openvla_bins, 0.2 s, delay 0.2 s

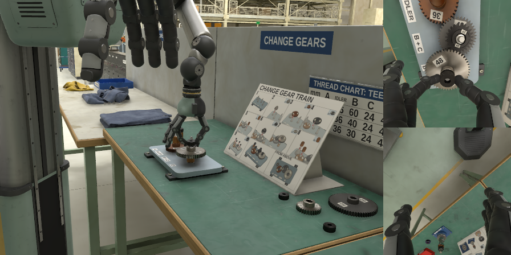R -67 -74 397, -2 97 25, 28 -23 93, 126, tips 0 -75 145, 23 74 147, 0 74 147, -23 74 147. L -3 43 1218, -2 97 25, 98 -3 20, 22, tips 0 21 144, 23 -82 143, 0 -18 145, -23 -79 145. Base. Camera 450, 2 -97 -25

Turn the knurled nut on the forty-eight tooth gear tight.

128 128 128 128 128 128 255 128 128 128 128 128 128 128 128 128 128 128 128 128 129 129 126 213 150 13 128 131 130 128 128 128 128 124 130 128 128 128 128 128 128
